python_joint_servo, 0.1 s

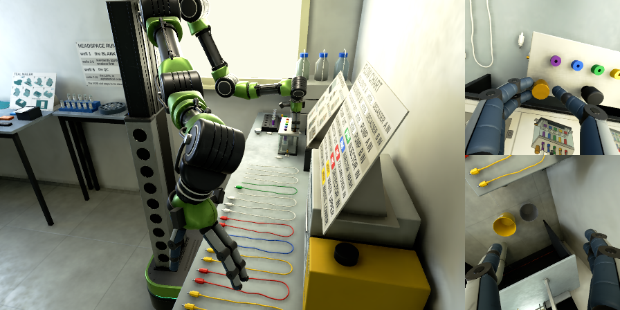R joints 65 57 40 -25 -108 -46, 341 -879 322, 17 -27 -95, 91 -33 26, 126, tips 0 -75 146, 12 74 147, -12 74 147. L joints -10 17 81 -40 -103 -87, 563 206 156, 0 0 -100, -2 100 0, 30, tips 0 24 146, 12 -23 147, -12 -23 147. Torso joints 825. Base. Camera 458 -1247 757, -13 87 -47, 99 13 -3
right.servo_j([1.140, 1.003, 0.698, -0.444, -1.883, -0.797])
right.gripper.move(0.126)
right.move_thumb(0.000, -0.075, 0.146)
right.move_index(0.012, 0.074, 0.147)
right.move_middle(-0.012, 0.074, 0.147)
left.servo_j([-0.171, 0.293, 1.419, -0.704, -1.797, -1.517])
left.gripper.move(0.030)
left.move_thumb(0.000, 0.024, 0.146)
left.move_index(0.012, -0.023, 0.147)
left.move_middle(-0.012, -0.023, 0.147)
torso.move(0.825)
base.move(0.000, 0.000, 0.000)

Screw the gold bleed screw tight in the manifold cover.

right.servo_j([1.139, 1.004, 0.696, -0.444, -1.882, -0.796])
left.servo_j([-0.170, 0.294, 1.417, -0.703, -1.795, -1.519])
left.gripper.move(0.029)
left.move_thumb(0.000, 0.022, 0.146)
left.move_index(0.012, -0.020, 0.147)
left.move_middle(-0.012, -0.020, 0.147)
